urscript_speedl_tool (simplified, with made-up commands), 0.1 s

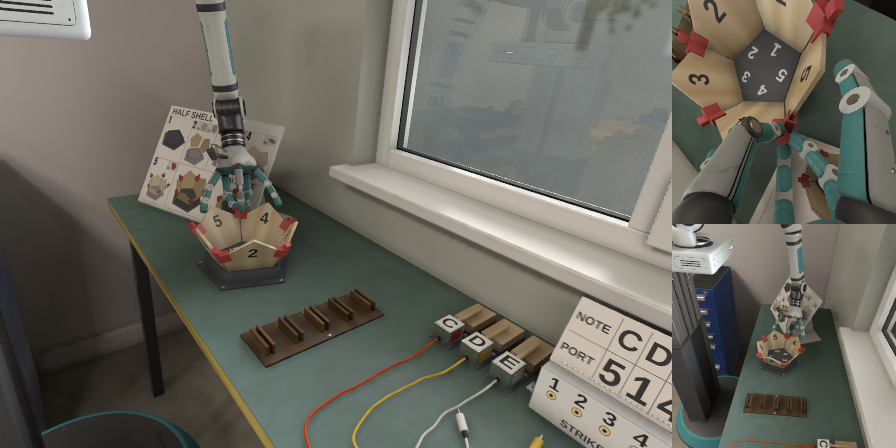R -213 387 964, 19 88 -44, -26 48 84, 7, tips 0 -12 146, 89 -29 145, 7 9 145, -7 9 146, -89 -29 146. Base. Camera 486, 3 40 92, 100 -7 0

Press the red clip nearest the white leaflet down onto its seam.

speedl(in_tool([0.009, 0.007, -0.001, 0.06, -0.17, -0.03]), a=5)
rq_move(238)
set_thumb([0.000, 0.000, 0.000])
set_index([0.000, 0.000, 0.000])
set_middle([0.000, 0.000, 0.000])
set_ring([0.000, 0.000, 0.000])
set_little([0.000, 0.000, 0.000])
set_base([0.000, 0.000, 0.00])
